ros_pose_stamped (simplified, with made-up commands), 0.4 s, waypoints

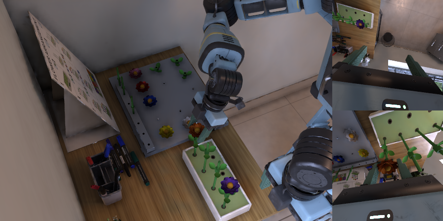R 478 -165 200, 35 0 -94, 1 100 0, 51. L 500 208 467, 0 0 -100, 0 100 0, 110. Base. Camera 812 362 1178, -24 -53 -81, -91 41 -1
right_pose: {position: {x: 0.4776, y: -0.1653, z: 0.2003}, orientation: {x: 0.006, y: 0.984, z: 0.001, w: 0.176}}
right_gripper: {position: 0.0506}
left_pose: {position: {x: 0.5003, y: 0.2078, z: 0.4669}, orientation: {x: 0.000, y: -1.000, z: 0.001, w: 0.000}}
left_gripper: {position: 0.1100}
base: {forward: 0.0000, left: 0.0000, turn_left: 0.000}

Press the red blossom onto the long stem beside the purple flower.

right_pose: {position: {x: 0.4767, y: -0.1652, z: 0.2023}, orientation: {x: 0.006, y: 0.984, z: 0.000, w: 0.176}}
right_gripper: {position: 0.0612}
left_pose: {position: {x: 0.5005, y: 0.2077, z: 0.4662}, orientation: {x: 0.001, y: -1.000, z: 0.001, w: 0.001}}
base: {forward: -0.0002, left: -0.0002, turn_left: 0.000}
